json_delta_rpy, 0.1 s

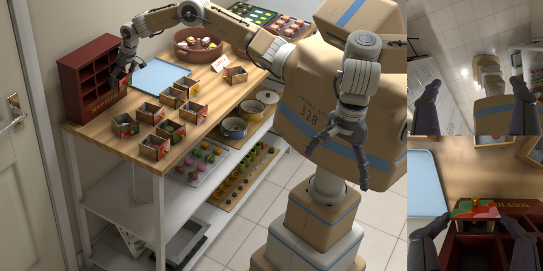R 243 -828 110, 8 -28 -96, 97 23 1, 88, tips 0 -53 146, 0 52 147. L 364 187 418, 0 0 -100, 0 -100 0, 126, tips 0 75 146, 0 -74 147. Base. Camera 1161 578 1158, -55 -56 -62, -73 68 4

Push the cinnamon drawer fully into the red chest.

{"right": {"position": {"x": -0.8, "y": 4.9, "z": 0.9}, "rotation": {"roll": 0.1, "pitch": 0.0, "yaw": 0.5}}}
